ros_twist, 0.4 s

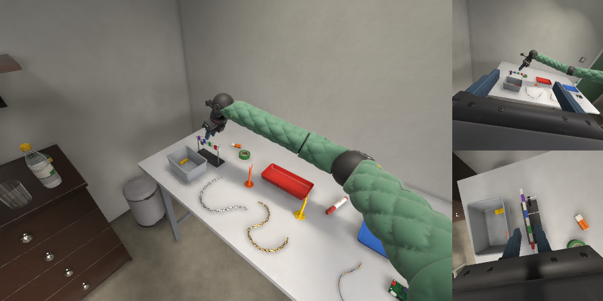R 937 69 164, 29 31 -91, 73 -68 0, 28. L 495 507 441, 69 -72 -7, -72 -69 6, 110. Camera 148 4 690, 79 -1 -62, -1 -100 0

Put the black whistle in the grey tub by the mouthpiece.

right_twist: {linear: {x: 0.020, y: 0.022, z: -0.063}, angular: {x: 0.00, y: 0.00, z: -0.02}}
right_gripper: {position: 0.028}
left_twist: {linear: {x: 0.000, y: 0.000, z: 0.000}, angular: {x: 0.00, y: 0.00, z: 0.00}}
left_gripper: {position: 0.110}
